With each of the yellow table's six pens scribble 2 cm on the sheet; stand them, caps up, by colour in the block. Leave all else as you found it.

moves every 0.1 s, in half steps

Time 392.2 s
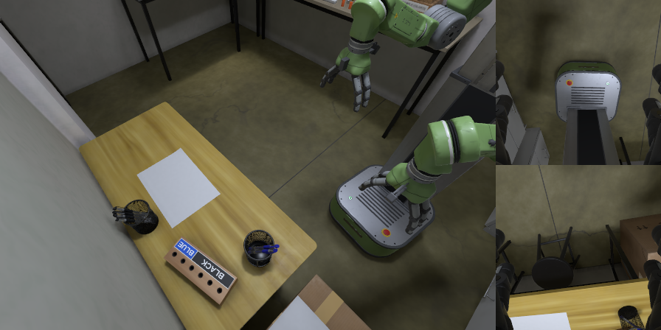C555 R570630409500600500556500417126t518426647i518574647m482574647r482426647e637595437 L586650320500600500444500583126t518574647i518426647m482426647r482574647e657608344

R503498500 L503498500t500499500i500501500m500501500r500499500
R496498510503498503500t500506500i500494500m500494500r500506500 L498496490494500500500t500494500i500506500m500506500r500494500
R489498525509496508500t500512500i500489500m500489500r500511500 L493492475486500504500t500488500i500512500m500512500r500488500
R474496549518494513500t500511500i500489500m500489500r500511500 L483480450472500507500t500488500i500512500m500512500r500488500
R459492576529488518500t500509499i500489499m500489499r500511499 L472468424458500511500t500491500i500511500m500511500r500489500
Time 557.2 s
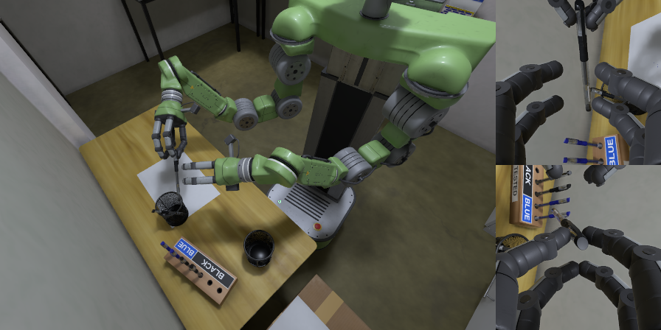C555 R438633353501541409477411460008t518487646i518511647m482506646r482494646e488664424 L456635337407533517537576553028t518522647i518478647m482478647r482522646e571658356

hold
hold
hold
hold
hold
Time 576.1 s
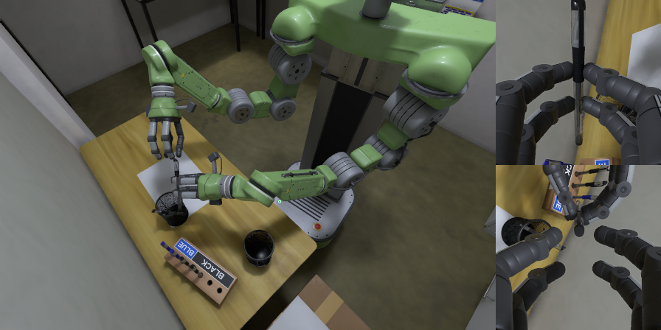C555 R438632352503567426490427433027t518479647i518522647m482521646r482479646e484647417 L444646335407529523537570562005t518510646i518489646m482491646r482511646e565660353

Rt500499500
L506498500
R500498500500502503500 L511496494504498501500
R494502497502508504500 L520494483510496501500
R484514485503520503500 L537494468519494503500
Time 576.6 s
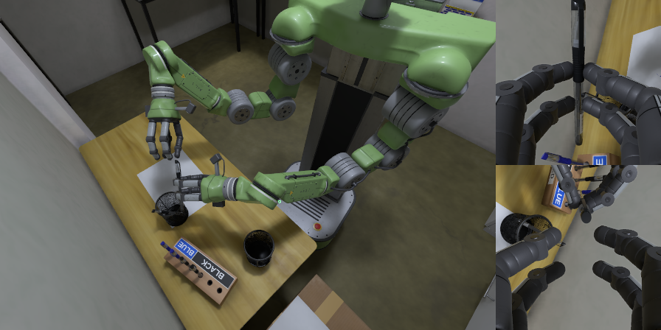C555 R436633351498568427488427433028t518478647i518522647m482521646r482479646e484648417 L447645332406527522535566566005t518510646i518489646m482491646r482511646e566660352

R475524474506532503500 L549496452526492504500
R467534462511540499500 L553500438534492504500
R464540454517546493500 L556506426538492505500
R464540454523548486500e491494444 L551514420538492505500e516506488
R465536458527546479500 L542524417537492504500t500486493i500518492m500519490r500481491
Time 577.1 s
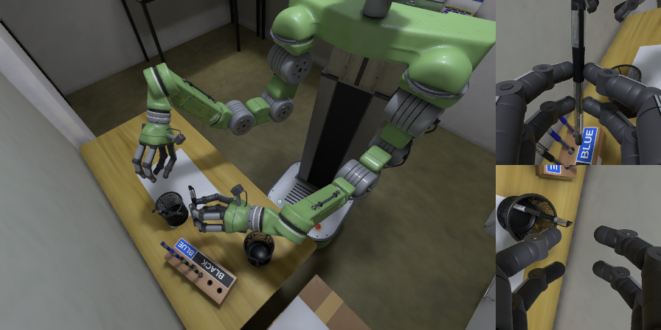C555 R427642342479578441460438433028t518478647i518522647m482522646r482479646e483651406 L459647316404517522528545585005t518510646i518489646m482491646r482511646e575663348

R470530462531542477500 L533532416536492505500
R471528466534538474500 L525538415533494505500
R474524469537536474500 L520540415531496504500
R477522471540534474500 L514544416530496506500
R480518474537528477500 L509548422529496504500
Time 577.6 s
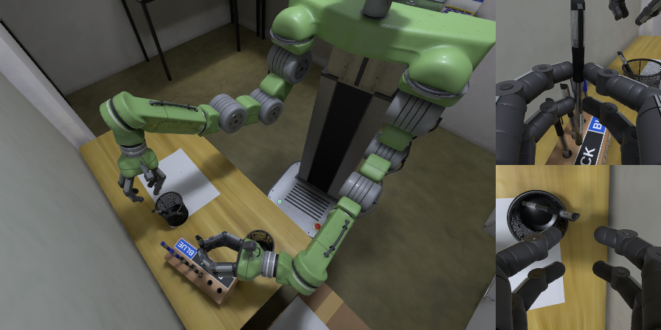C555 R418651333486596477426474438028t518478647i518522647m482522646r482479646e477631391 L466657292402506521522517596005t518510645i518489646m482491646r482511646e576665338

R483514480532524480500 L505548429524496503500
R489510488523516486500 L500542446517498502500
R495504493515510492500 L498536466511498502500
L498524485
L497514497
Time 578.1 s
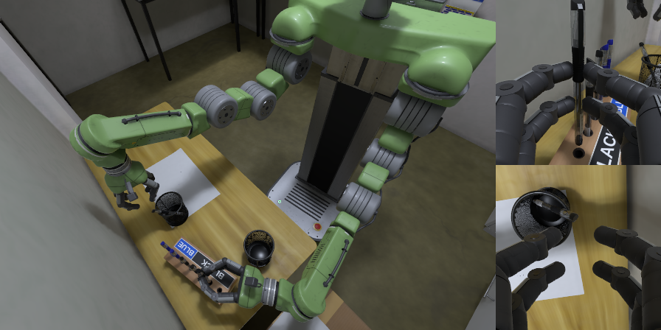C555 R416654330496600498416495446028t518478647i518522647m482522646r482479646e472616382 L465668279402500520520503598005t518510645i518489646m482491646r482511646e573664329

R503498506500500500500 L499506501501500499500
R503498503
hold
hold
hold
hold
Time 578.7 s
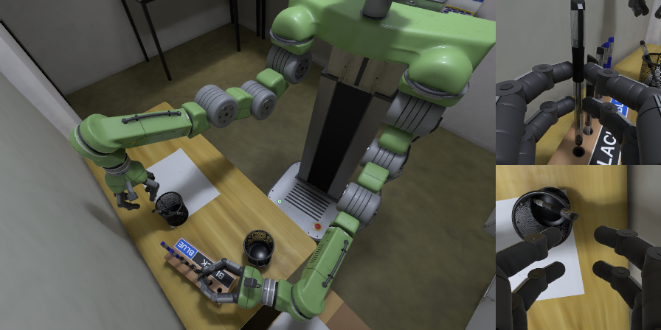C555 R416654330496600498416496446028t518478647i518522647m482522646r482479646e472616382 L465669279402501520520502598005t518510645i518489646m482491646r482511646e573664329

R503498506 L500496503
R503498506
hold
R503498503 L503498503
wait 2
R503506503 L501502501
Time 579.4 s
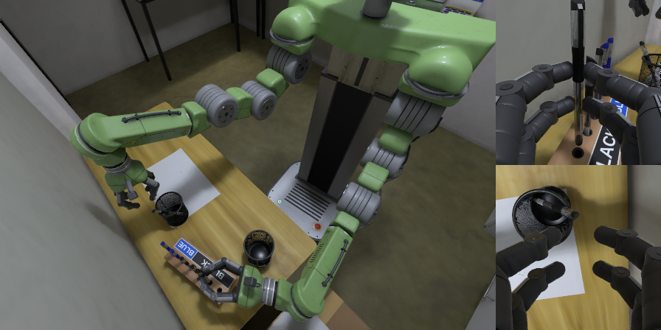C555 R416654330496600498416496446028t518478647i518522647m482522646r482479646e472616382 L465669279402501520520502598005t518510645i518489646m482491646r482511646e573664329

R503518500 L501506501
R501536499500502500500 L501510501499500501500
R501550499 L503512500
R504556501499502501500 L503514500
R507552504499502501500t500503500i500497500m500498500r500502500 L501512501
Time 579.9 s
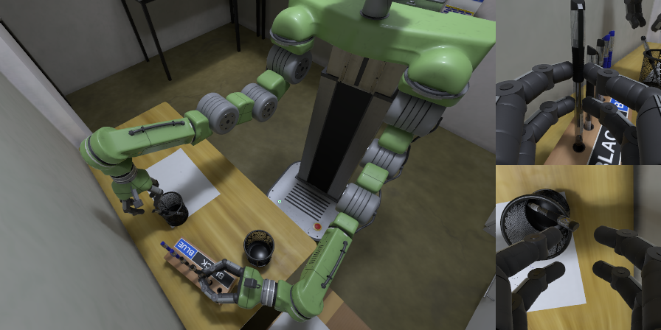C555 R415665330496600498415495447028t518478647i518522647m482522646r482479646e472624382 L465672279402500520520503598005t518510645i518489646m482491646r482511646e572665328

R510540507t500505500i500495500m500496500r500504500 L503512503
R512528508t500505500i500495500e506536503 L503510503e497498497
R512518508t500505500i500495500m500496500r500504500 L503508503
R509510505t500505500i500494500m500496500r500504500 L501506501
Rt500505500i500495500m500496500r500504500
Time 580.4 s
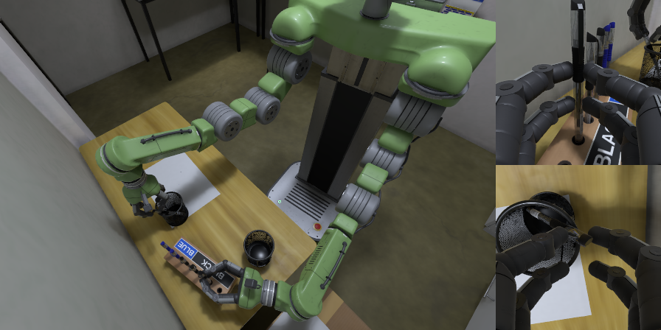C555 R417672331496600497415495447015t518485647i518516647m482517646r482483646e474633384 L465675279402500520520503598005t518510645i518489646m482491646r482511646e572665328

Rt500503500i500494500m500496500r500504500
Rt500500499i500499499m500496500r500504500
Rt500499499m500496500r500504500
Ri500500499m500496500r500504500
Rm500495500r500504500
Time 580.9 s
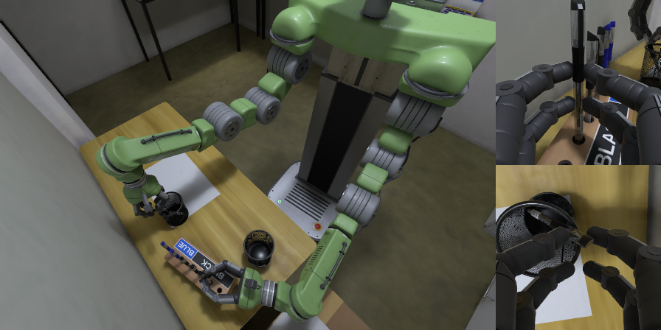C555 R418672331496600497415495447014t518485646i518515647m482511646r482489646e474633384 L465675279402500520520503598005t518510645i518489646m482491646r482511646e572665328

Rr500504500
Rt500499500m500495500r500504500
Rm500495500r500505500
Rt500502500i500496499m500497499r500502499
Rt500504499i500493498m500496498r500504498
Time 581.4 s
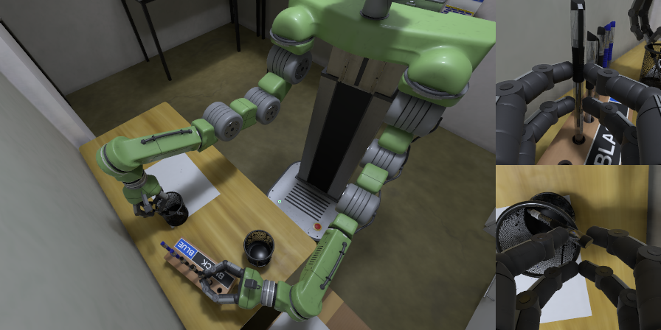C555 R418672331496600497415495447014t518485646i518515647m482506647r482493647e474633384 L465675279402500520520503598005t518510645i518489646m482491646r482511646e572665328

hold
Rt500504499m500496498r500505498
hold
hold
R506498503t500503499r500504498 L501502501
R509496505 L501506501
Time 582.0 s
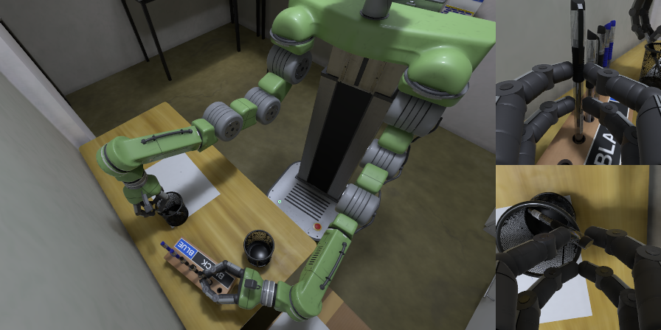C555 R418672331496600497415495447011t518486646i518513647m482506646r482493646e474633384 L465675279402500520520503598005t518510645i518489646m482491646r482511646e572665328

R512492508 L503512503t500485493m500519491
R516488512 L503518503
R520486513e513492509 L501522501
R525484514e516488512 L501518501t500489494i500514494m500515493r500486494e495496493
R529482518 L503512503t500496498i500505498m500505498r500495498e497506497
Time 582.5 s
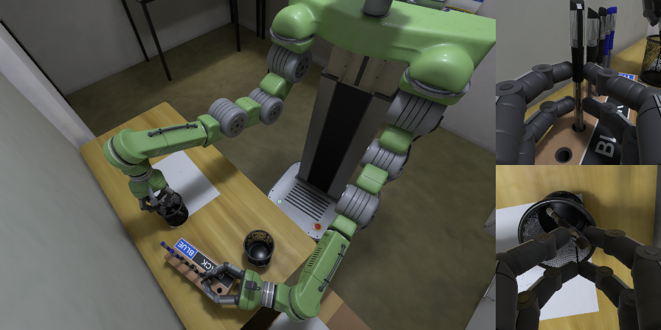C555 R422669334495600497415495447010t518486646i518512646m482506646r482493646e478632387 L465680279402500520520503598005t518510645i518489646m482491646r482511646e572666328

R532478521 L503508503t500501500i500499500m500499500r500501500
R528468523497502500500t500503499 Lt500501500i500499500m500499500r500501500
R521456527490502502500t500504499m500495498r500505498 Lt500502500i500499500m500499500r500502500
R510448533483502504500i500496499m500494498r500506498 L506496500t500502500i500498500m500498500r500502500
R501444538478502504500 L511494499t500504500i500496500m500496500r500504500
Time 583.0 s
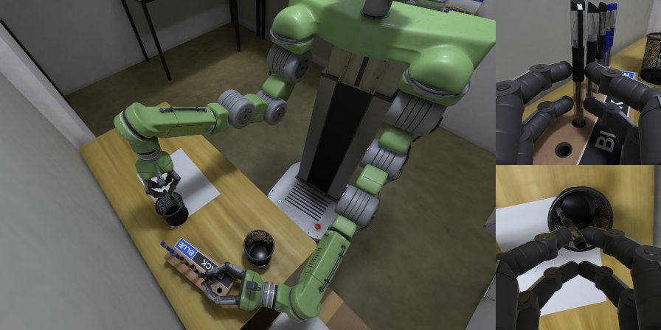C555 R428658341493599487415487449008t518487646i518511646m482506646r482493646e484630394 L465681279402500520520503598011t518513646i518486646m482488647r482513646e572667328

R497446543472502507500t500504499r500507498 L524490497499500499500
R494450546468502509500t500505498m500493497 L537482495496500499500i500498500m500496500
R495452544466502507500i500495498 L548464498487500499500t500506501i500494500m500493500r500506500
R501454541466500507500r500507497e504534547 L555448501477500498500i500495500e516500506
R509460532467490510500 L550434516466502496500m500495500
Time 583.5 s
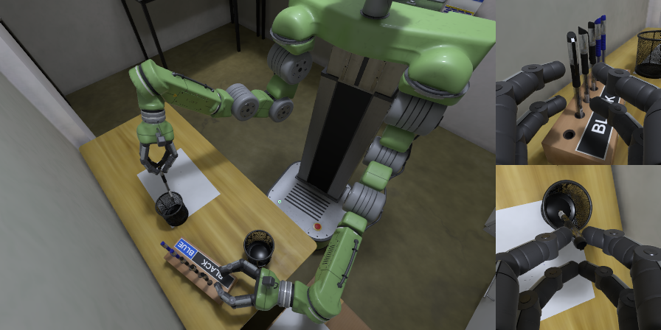C555 R426645352485590458417466457007t518488646i518511646m482506647r482494647e487636409 L477673279402505520520515597025t518520647i518480646m482480647r482520646e579668331

R514466523465480512500 L538424532457502494500t500502500
R519472515468470514500 L520422553454504494500
R522478509468464517500 L501426568454506494500t500501500
R521482503467460522500 L484434577457506494500
R524484500467460524500 L477442582464506495500
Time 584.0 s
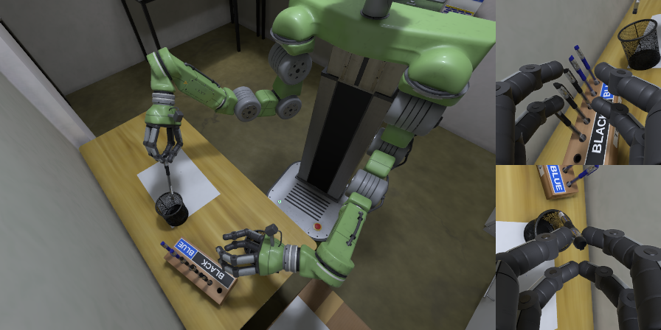C555 R431638354489572431437442449007t518488646i518511646m482506647r482494647e490647419 L479655293403518518525548584027t518521647i518479646m482478647r482521646e583667341

R524484500466462526500 L469448585469508496500
R524482500466464529500 L465452587471508496500
R523484502467470527500 L462456587474506496500
R521486500473474524500 L458460586476506497500
R516490501480482519500 L456462587479506497500
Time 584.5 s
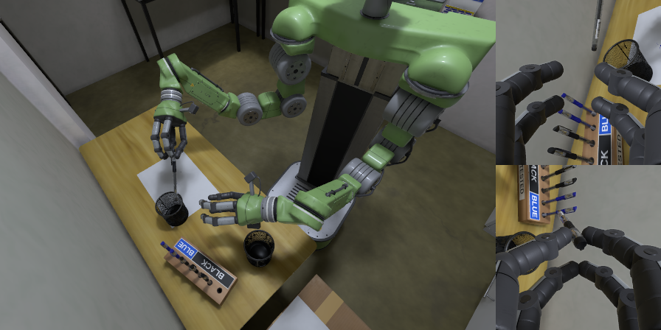C555 R438633353499545411472414457007t518488646i518511646m482506647r482494647e492658424 L467642319406528517532569565027t518522647i518479646m482478647r482521646e578664350

R508492500486490512500 L456466584480506495500
R506496500493494505500 L459468579481506497500
L464472570484506499500
L474482549490504499500
L486488530493502499500
